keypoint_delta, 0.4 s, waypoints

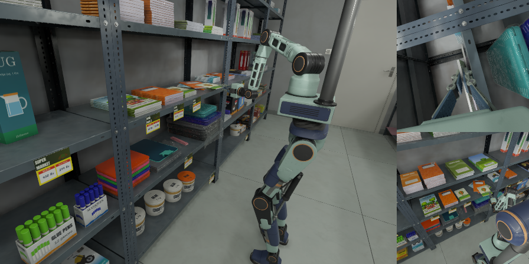R 190 297 1660, -64 0 77, 0 100 0, 5. Base. Camera 1263, 2 38 93, 100 -5 0

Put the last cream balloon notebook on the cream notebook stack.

R500477500501502500500492500 B500500500
